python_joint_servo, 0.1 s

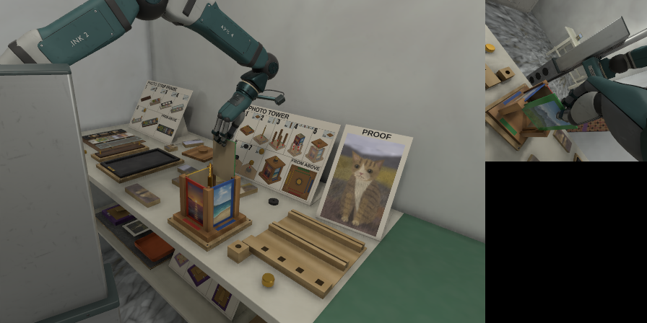R joints 86 48 72 101 157, 92 -476 255, 22 13 -97, -37 93 3, 0, tips 16 40 125, 22 54 125, 5 53 126. Torso joints 775. Base. Camera -629 -107 535, 79 -47 -39, -50 -87 5
arm.servo_j([1.502, 0.845, 1.253, 1.765, 2.746])
arm.gripper.move(0.000)
arm.move_thumb(0.016, 0.040, 0.125)
arm.move_index(0.022, 0.054, 0.125)
arm.move_middle(0.005, 0.053, 0.126)
torso.move(0.775)
base.move(0.000, 0.000, 0.000)

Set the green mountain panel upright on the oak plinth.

arm.servo_j([1.499, 0.888, 1.254, 1.724, 2.751])
arm.move_thumb(0.017, 0.056, 0.119)
arm.move_index(0.020, 0.045, 0.122)
arm.move_middle(0.005, 0.047, 0.122)
